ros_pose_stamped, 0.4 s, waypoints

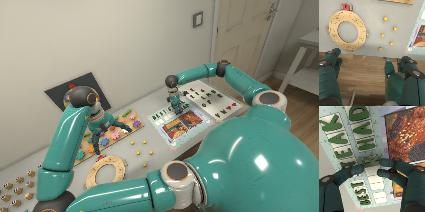R 507 -66 17, -1 -1 -100, -98 22 1, 26, tips 0 -24 129, 12 22 131, -12 17 130. L 385 339 235, 0 -1 -100, 0 -100 1, 126, tips 0 75 145, 12 -74 147, -12 -74 147. Base. Camera -43 298 717, 66 -30 -69, -55 -82 -17
right_pose: {position: {x: 0.5067, y: -0.0664, z: 0.0172}, orientation: {x: 0.625, y: -0.780, z: 0.000, w: 0.009}}
right_gripper: {position: 0.0261}
right_thumb: {thumb_x: 0.0000, thumb_y: -0.0236, thumb_z: 0.1295}
right_index: {index_x: 0.0115, index_y: 0.0223, index_z: 0.1311}
right_middle: {middle_x: -0.0115, middle_y: 0.0169, middle_z: 0.1296}
left_pose: {position: {x: 0.3851, y: 0.3389, z: 0.2349}, orientation: {x: 1.000, y: 0.000, z: -0.001, w: 0.004}}
left_gripper: {position: 0.1261}
left_thumb: {thumb_x: 0.0000, thumb_y: 0.0751, thumb_z: 0.1454}
left_index: {index_x: 0.0115, index_y: -0.0740, index_z: 0.1466}
left_middle: {middle_x: -0.0115, middle_y: -0.0740, middle_z: 0.1466}
base: {forward: 0.0000, left: 0.0000, turn_left: 0.000}

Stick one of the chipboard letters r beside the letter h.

right_pose: {position: {x: 0.5092, y: -0.0585, z: 0.0148}, orientation: {x: 0.622, y: -0.783, z: 0.000, w: 0.007}}
right_gripper: {position: 0.0119}
right_thumb: {thumb_x: 0.0000, thumb_y: -0.0212, thumb_z: 0.1283}
right_index: {index_x: 0.0115, index_y: 0.0187, index_z: 0.1296}
right_middle: {middle_x: -0.0115, middle_y: 0.0168, middle_z: 0.1297}
left_pose: {position: {x: 0.3844, y: 0.3388, z: 0.2350}, orientation: {x: 1.000, y: 0.000, z: 0.001, w: 0.001}}
base: {forward: 0.0002, left: 0.0004, turn_left: 0.000}
